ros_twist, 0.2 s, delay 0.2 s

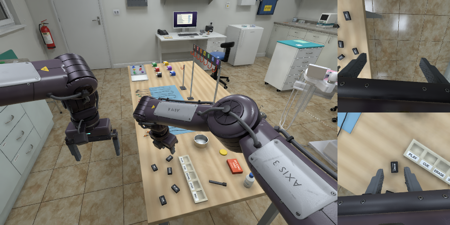R 661 -110 78, 21 -25 -94, -76 -65 0, 42. L 545 138 224, 0 0 -100, 0 100 0, 110. Camera 145 -15 638, 81 -15 -57, -18 -98 0

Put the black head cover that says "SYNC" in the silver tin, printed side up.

right_twist: {linear: {x: 0.001, y: 0.001, z: -0.005}, angular: {x: 0.00, y: 0.00, z: 0.00}}
right_gripper: {position: 0.041}
left_twist: {linear: {x: -0.003, y: 0.007, z: 0.001}, angular: {x: 0.00, y: 0.00, z: 0.00}}
left_gripper: {position: 0.110}
